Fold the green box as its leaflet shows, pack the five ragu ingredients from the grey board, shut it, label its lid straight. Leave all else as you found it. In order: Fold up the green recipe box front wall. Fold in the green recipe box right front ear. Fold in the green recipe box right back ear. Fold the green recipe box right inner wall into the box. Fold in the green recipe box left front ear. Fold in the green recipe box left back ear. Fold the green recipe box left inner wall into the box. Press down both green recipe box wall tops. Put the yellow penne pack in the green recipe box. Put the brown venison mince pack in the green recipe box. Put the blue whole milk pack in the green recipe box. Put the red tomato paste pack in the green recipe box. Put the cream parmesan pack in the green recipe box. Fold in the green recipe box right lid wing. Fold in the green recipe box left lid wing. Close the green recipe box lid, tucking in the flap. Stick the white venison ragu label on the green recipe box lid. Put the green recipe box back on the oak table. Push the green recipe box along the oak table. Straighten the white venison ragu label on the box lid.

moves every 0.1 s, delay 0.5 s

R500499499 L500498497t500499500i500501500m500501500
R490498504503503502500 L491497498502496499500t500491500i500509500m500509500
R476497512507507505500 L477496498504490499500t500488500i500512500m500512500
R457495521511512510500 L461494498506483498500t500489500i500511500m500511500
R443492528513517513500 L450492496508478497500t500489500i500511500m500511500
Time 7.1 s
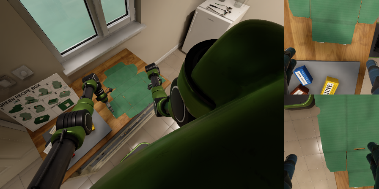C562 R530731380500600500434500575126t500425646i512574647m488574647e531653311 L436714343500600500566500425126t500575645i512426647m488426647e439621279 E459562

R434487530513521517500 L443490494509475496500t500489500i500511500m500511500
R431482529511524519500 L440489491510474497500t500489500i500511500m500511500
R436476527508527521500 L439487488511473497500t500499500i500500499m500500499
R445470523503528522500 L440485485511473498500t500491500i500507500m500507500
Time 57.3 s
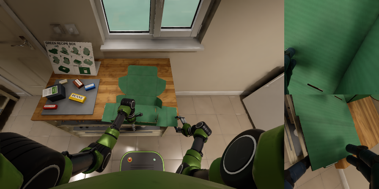C560 R570740325458559569524434571053t500464645i512534646m488535647e551659236 L483741327499599516522516404126t500575646i512426646m488426646e452658258 E500560

R484457501496508512500 Lt500500499
R482464502495511515500
R481472504494512518500 Lm500518506
R480477508493512519500
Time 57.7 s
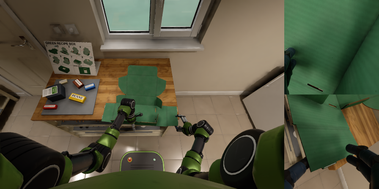C560 R568728325458559569524434571053t500464645i512534646m488535647e547658231 L483741327499599516522516404126t500575646i512426646m488426646e452658258 E500560

R481483514493511520500
R481488520493510521500 Lt500500501
R481493524492509521500
R481496524492508521500
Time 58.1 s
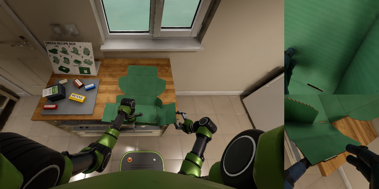C560 R562713325458557571542443570054t500464645i512534646m488535647e546657228 L483741327499599516522516404126t500575645i512426647m488426646e452658258 E500560

R486498518494506515500 Li500508503
R492499510
hold
R499500502500500501500t500500501
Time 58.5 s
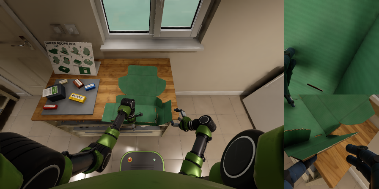C560 R556709330454553572561460568053t500464645i512534646m488535647e548658230 L483741327499599516522515404126t500575645i512426646m488425646e452658258 E500560

R499500501 Lm500519506
hold
R501500509498501503500t500491500i500509500m500508500
R504500524493503509500t500479499i500517500m500516500
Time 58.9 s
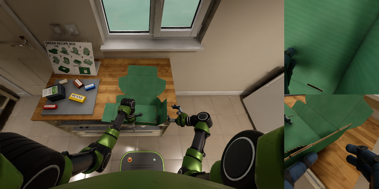C560 R553708334452551571569472567053t500465645i512534646m488535647e550658233 L483741327499599516522516404126t500575646i512426647m488426647e452658258 E500560

R506502536489505515500t500468498i500524500m500524500
R505505542486506518500t500463495i500523500m500527499
R502508541485506519500t500464493i500521501m500521500
R499511540484506519500m500513500 Lt500500499m500519505
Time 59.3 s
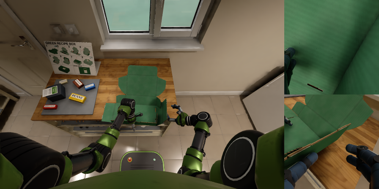C560 R553708335451550571569472567052t500465646i512534646m488535647e551658234 L483741327499599516522516404126t500575646i512426647m488426647e452658258 E500560

R496512539484505518500t500487496i500511500m500509500
R491512537483504517500t500498499i500505499 Lm500519505
R486511533483503516500t500503502i500503499
R482510529483501515500t500507504
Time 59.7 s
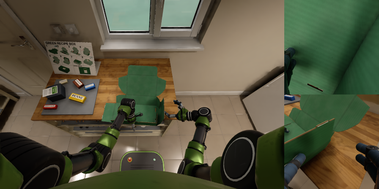C560 R554709345447551568575491566114t500430644i512560647m488562647e558659247 L483741327499599516522516404126t500575646i512426647m488426647e452658258 E500560

R479507524486499513500t500508505
R476503519489497511500t500508505 Lt500500501
R474501514492495509500t500508504
R474500509494495506500t500507503
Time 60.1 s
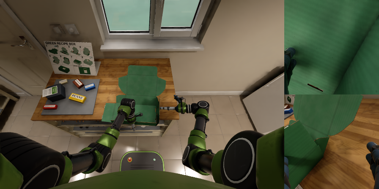C560 R553713357440551561577518561126t500412639i512573647m488574647e565658262 L483741327499599516522516404126t500575645i512426647m488426646e452658258 E500560

R475501506497495503500t500505501
R477503504499496501500t500504500
R479504503501497501500
R482506503504498502500 Lm500518506
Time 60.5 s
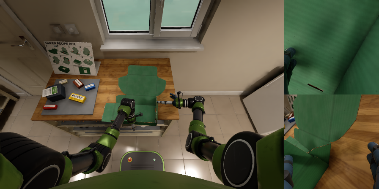C561 R545715365430550551571540558126t500421645i512574647m488574647e569654275 L483741327499599516522516404126t500575645i512426647m488426646e452658257 E500560

R484507503506498504500
R487508504509498506500t500499500 Lt500499500
R490507503508498506500t500498500
R493504502506499504500 Li500507502
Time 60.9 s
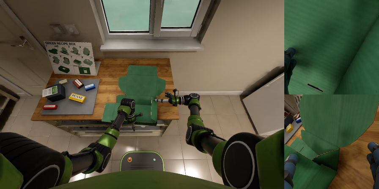C561 R538715366426549546567544561126t500427646i512574647m488574647e568652281 L483741327499599516522516404126t500575646i512426647m488426646e452658257 E500560

Rt500498500
hold
Lt500501500
Rt500499499
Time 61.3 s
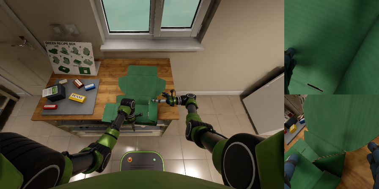C560 R533717367422540548562543566126t500427646i512574647m488574647e570649288 L483741327499599516522516404126t500574646i512426647m488426647e452658258 E500560

Ri500498499m500500498
Ri500491502m500494501
Ri500479506m500479506 Li500507503
Ri500479505m500479505
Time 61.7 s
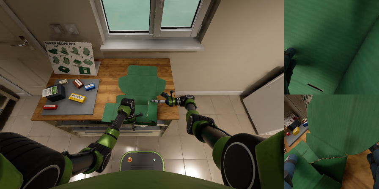C561 R533717367421537548561542567126t500425646i512574647m488574647e570647290 L483741327499599516522516404126t500575646i512426646m488426647e452658257 E500560

Ri500479504m500479504
Ri500479502m500478502 Lt500500499i500507503
Ri500479501m500479501
Ri500479500m500479499
Ri500479498m500479498
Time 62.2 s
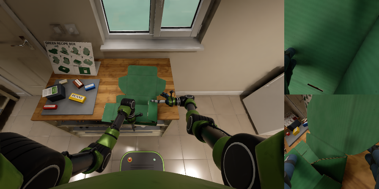C561 R533717367421537548561542567117t500425645i512559651m488559651e570647290 L483741327499599516522516404126t500575646i512426646m488426647e452658257 E500560

Ri500479497m500479496
hold
Ri500480494m500480494 Lt500500501
Ri500481493m500481493
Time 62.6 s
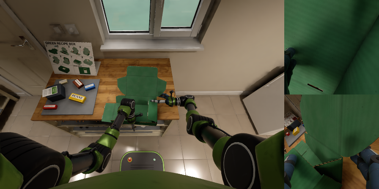C561 R533717368421537548561542567097t500425645i512541652m488537653e570647290 L483741327499599516522516404126t500575645i512426647m488426647e452658257 E500560

Ri500484493m500481492
Rm500482491
Rm500485491 Lt500499500
Ri500499499m500490493
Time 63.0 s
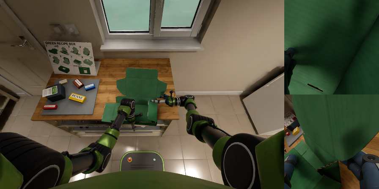C561 R533717367421537548561542567076t500425645i512519649m488517650e570647290 L483741327499599516522516404126t500575645i512426647m488426647e452658257 E500560

Rm500498496
Rm500506500
Rm500511502
Rm500514505
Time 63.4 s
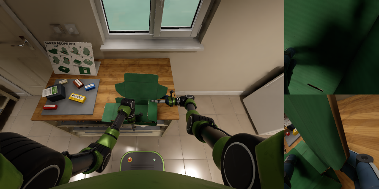C561 R533717367421537548561542567056t500425645i512501642m488495640e570647290 L483741327499599516522516404126t500575646i512426647m488426647e452658257 E500560

Rm500506504
Rm500500502
Lt500501500m500519505
Rm500497500
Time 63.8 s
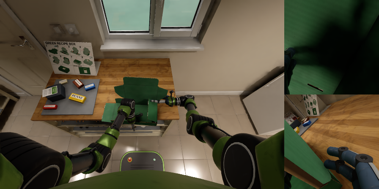C561 R533717367421537548561542567056t500425645i512501641m488495637e570647290 L483741327499599516522516404126t500575646i512426647m488426647e452658257 E500560

Li500506502
hold
hold
R498499497504498494500
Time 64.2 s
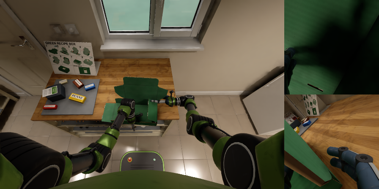C561 R533717367421538548561542567059t500425645i512501641m488502642e570647290 L483741327499599516522516404126t500575645i512426647m488426647e452658257 E500560

R497497495509496489500 Lt500499500
R496495493512495484500 Lm500518506
R496493492514494482500
R496493492514494482500
R496493492515493482500
R496493492515493482500
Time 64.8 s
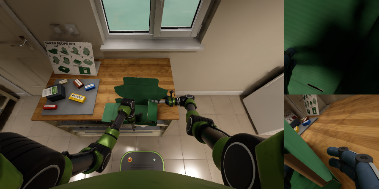C561 R532717367422539548561538569059t500425645i512501641m488501642e569649286 L483741327499599516522516404126t500575645i512426647m488426646e452658257 E500560

R496494492514494482500m500498499
R496495492513495483500m500497498
R496496493511496484500
R497499494509498487500m500499500 Lt500501500
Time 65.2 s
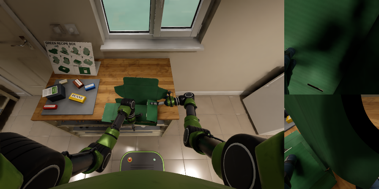C560 R532715365427547549562515577059t500425645i512501641m488502642e565654276 L483741327499599516522516404126t500575645i512426646m488426646e452658258 E500560

R499502496506501489500i500500501m500501501
R500505497503503491500
R501506498502504492500
R501507498500504494500
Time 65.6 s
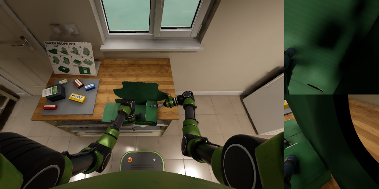C561 R531714362432552552557493582059t500425645i512501642m488500641e562657267 L483741327499599516522516404126t500575645i512426646m488426646e452658257 E500560

R502508498499505494500
R504507495497510495500 Lm500519506
R507505492494516495500 Lt500499501
R509503489492521496500
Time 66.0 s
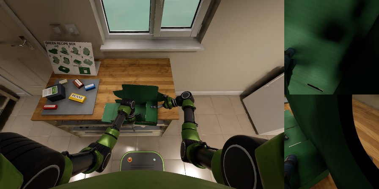C560 R531715361438556556557483580059t500425645i512501642m488501642e561658263 L483741327499599516522516404126t500576645i512426646m488426646e452658258 E500560

R511501488492523496500 Lt500499500
R511501486492523498500 Li500506503
R509501485492523499500
R507503485491523501500
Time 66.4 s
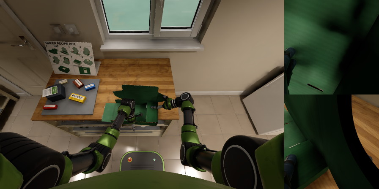C560 R533716360447560559563482575059t500425645i512501643m488501642e560659258 L483741327499599516522516404126t500576646i512426646m488426647e452658258 E500560

R505504485491523502500
R504505484491523503500
R504505483491523503500i500495496 Li500507502
R504506483491523504500i500492494
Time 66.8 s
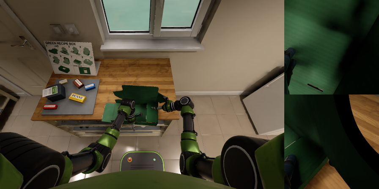C560 R537717356464568564579486559060t500424645i512502643m488501642e558659248 L483741327499599516522516404126t500575646i512426647m488426647e452658258 E500560

R502505483491523504500i500489493
R501505484491523505500i500497498 Li500506502
R500505484492523505500i500501501 Lm500519505
R499506484492522507500i500503503
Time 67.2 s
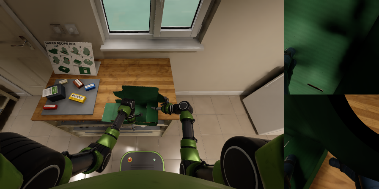C560 R539718352478573564592494538062t500424645i512506645m488501642e557659239 L483741327499599516522516404126t500575646i512426647m488426647e452658257 E500560

R498506484492522507500i500503502
R496506485492522508500 Lt500501500
R496506485492522508500
R495506485492522508500
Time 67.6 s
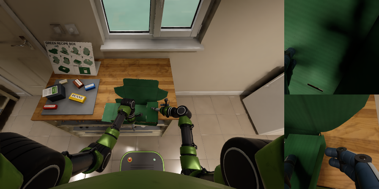C560 R540719347490579561599501514058t500424645i512498639m488501642e557658231 L483741327499599516522516404126t500575646i512426646m488426647e452658258 E500560

R495506485492522508500 Lm500519506
R494506485493520508500
R493506486493518507500 Lt500499500
R491506489493514506500 Li500506503
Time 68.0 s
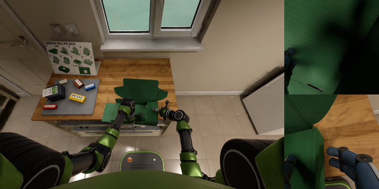C560 R540721341498584554598511486060t500424645i512500641m488501642e558657225 L483741327499599516522516404126t500576645i512426646m488426646e452658258 E500560

R489506491492509505500
R489508495493501504500
R491509499494493503500
R493511503495486502500
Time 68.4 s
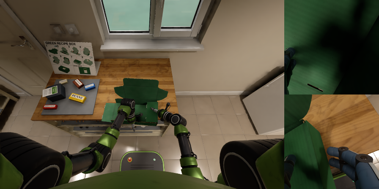C560 R538723336502588547592517464061t500423644i512500641m488501642e560656221 L483741327499599516522516404126t500575646i512426646m488426646e452658258 E500560

R496511506496480502500 Li500507502
R497511507497477502500
R497511508498475503500
R497512508498475503500
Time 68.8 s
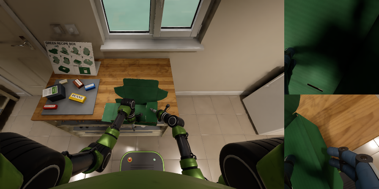C560 R535725335498591541590519461061t500423644i512500641m488501642e561656222 L483741327499599516522515404126t500575646i512426647m488426646e452658258 E500560

R498511509497476502500
R500508507496483499500
R502504505495492496500m500499499
R503503503495498493500
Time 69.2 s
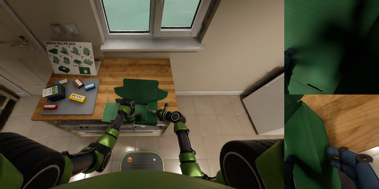C560 R534728336488592537596521480061t500423644i512500641m488501642e558658229 L483741327499599516522515404126t500575645i512426646m488426646e452658258 E500560

R505502501495501491500 Lt500501500
R507502501495503489500
R508502500495503489500
R506502500497503491500
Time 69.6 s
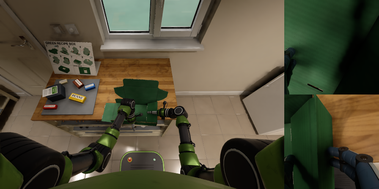C560 R533730338480593531598521500061t500423644i512501641m488501642e557659238 L483741327499599516522516404126t500575645i512426646m488426646e452658258 E500560

hold
Lt500499500m500519506
hold
hold
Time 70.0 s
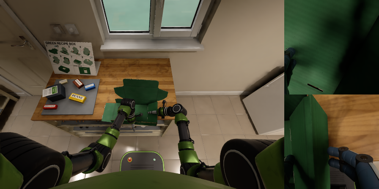C560 R536731338491596525599510497062t500422644i512501641m488500641e558659240 L483741327499599516522516404126t500576645i512426646m488426646e452658258 E500560

R498503501498500498500t500504502i500505505m500505505
R495505502497501496500
R492507502495501495500i500503504 Li500507503
R491509501495501495500t500507503i500502501m500502501
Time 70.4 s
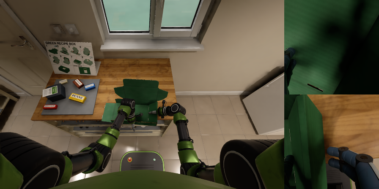C560 R536731338494597525600507496062t500421644i512501641m488500641e558659240 L483741327499599516522516404126t500575645i512426646m488426647e452658258 E500560

R492508501495501496500t500509504i500499499m500499499
R494507501495501497500t500509503i500498499m500498499
R495505501495501498500i500498499
R496504501496500499500
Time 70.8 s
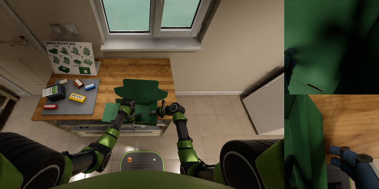C560 R535732338498598521600503495065t500423645i512505646m488505646e558659241 L483741327499599516522515404126t500575645i512426646m488426647e452658258 E500560

R497504501497500500500
R498503501498500500500t500504501i500499500m500499500
Rt500504501i500498499m500498499
Rt500505501i500497499m500497499
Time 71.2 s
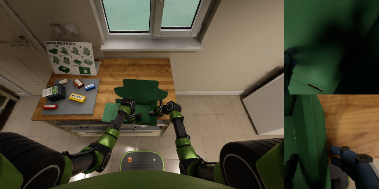C560 R533734338501599517600500494057t500430647i512504645m488504645e558659244 L483741327499599516522516404126t500575645i512426647m488426647e452658258 E500560

Rt500506501i500496498
Rt500506501m500496498
Rt500507501i500495498m500495498
Rt500507501i500495498m500495498
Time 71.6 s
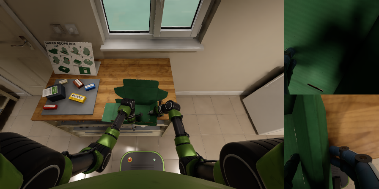C560 R532735338501599514600500494054t500433648i512503645m488503645e558659246 L483741327499599516522516404126t500575645i512426647m488426647e452658258 E500560

Rt500507502i500494498m500494498
Rt500508501i500493497m500493497
Rt500508501i500492497m500493497
R499500500t500508501m500492497
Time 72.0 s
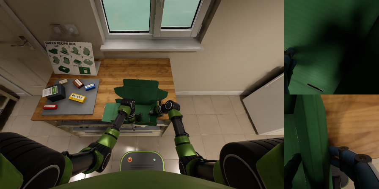C560 R533735338501599514600500494050t500436648i512502645m488502645e558659246 L483741327499599516522516404126t500575645i512426647m488426647e452658258 E500560

R499500500t500508501i500490496m500491496
R499500500t500508500i500489495m500490495
R499500500t500508500i500489495m500489495
R499500500t500508500i500488495m500488495
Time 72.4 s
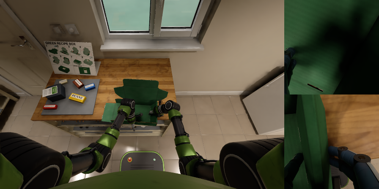C560 R533735338501599514600500494043t500440649i512501644m488501644e558659246 L483741327499599516522516404126t500575645i512426647m488426647e452658258 E500560

R499500500t500508500i500487494m500487494
R499500500t500509500i500486494m500486494 Lt500501500
Rt500510499i500486493m500487493
R499500500t500510499m500487493
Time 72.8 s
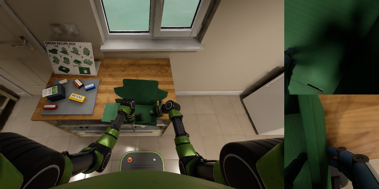C560 R533735338501599514600500493034t500447649i512498644m488498644e557659246 L482741327499599516522516404126t500575645i512426647m488426647e452658258 E500560

Rt500511498i500487492
R499501500t500513498i500487492m500487492 Lt500499500
Rt500515498i500487492m500487492
Rt500517498i500486492m500487492 Li500507502
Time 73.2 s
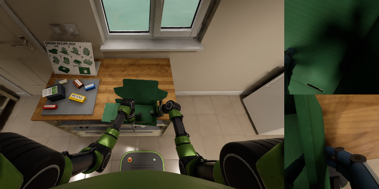C560 R533735338501599514600500493028t500451648i512495644m488495644e557659246 L482741327499599516522516404126t500576645i512426647m488426647e451658258 E500560

R498500500t500518498m500486492
Rt500519498i500486491
Rt500519498i500485491m500486491
Rt500520497m500485491
